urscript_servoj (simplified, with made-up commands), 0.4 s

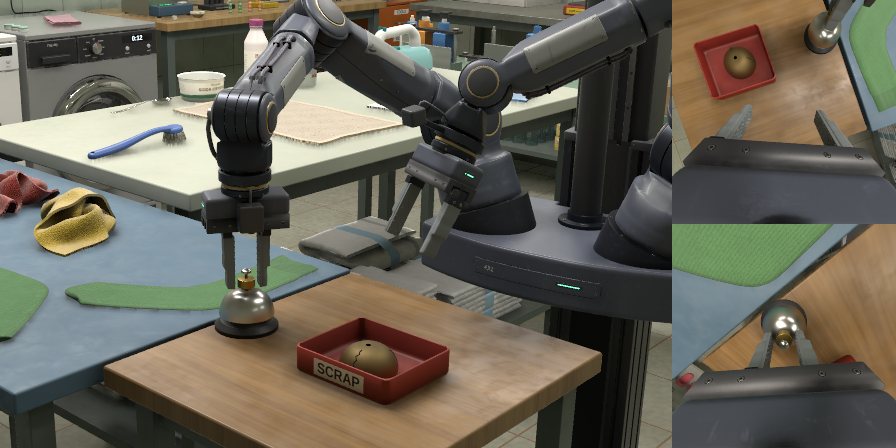R joints 14 53 29 62 -44 76 -31, 609 -234 72, 0 0 -100, -77 64 0, 33. L joints -16 36 26 103 123 -40 44, 476 -54 131, 40 -24 -88, -52 -85 0, 90. Torso joints 449. Camera 1676 624 581, -79 -53 -30, -56 83 2
right: servoj([0.2430, 0.9188, 0.5069, 1.0847, -0.7704, 1.3312, -0.5429])
right: rq_move(179)
left: servoj([-0.2832, 0.6337, 0.4557, 1.8045, 2.1543, -0.6924, 0.7661])
left: rq_move(46)
set_torso([0.449])

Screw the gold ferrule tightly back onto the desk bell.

right: servoj([0.3050, 0.9575, 0.6479, 1.0825, -0.8863, 1.3782, -1.3963])
left: servoj([-0.2839, 0.6355, 0.4533, 1.8062, 2.1511, -0.6890, 0.7691])
set_torso([0.450])
